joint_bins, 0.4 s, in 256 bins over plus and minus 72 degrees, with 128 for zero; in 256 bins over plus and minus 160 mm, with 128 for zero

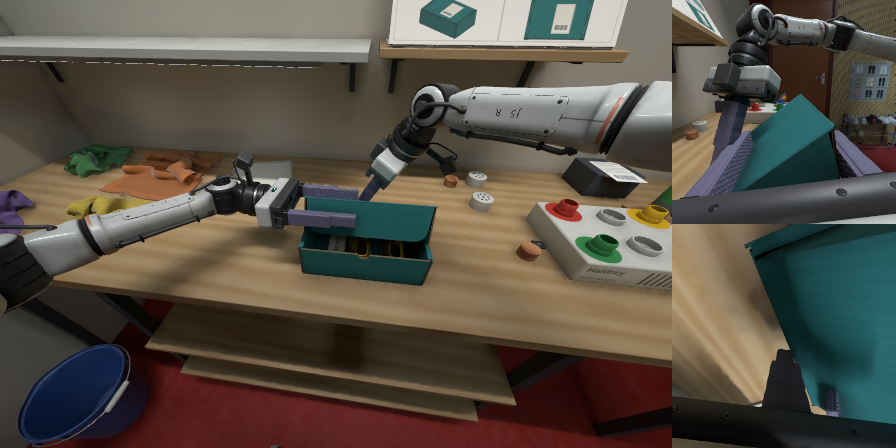R joints 107 12 -112 63 -57 57 -23, 615 13 871, 19 40 -90, -91 42 0, 0. L joints 68 47 -79 84 -9 53 -90, 512 33 933, 1 -100 0, -99 -1 15, 92. Torso joints 235. Base. Head 8 42. Camera 152 12 1211, 74 10 -67, 14 -99 0

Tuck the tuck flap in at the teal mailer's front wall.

128 128 128 128 128 128 128 0 121 129 133 130 124 127 110 183 128 128 128 128 128 128
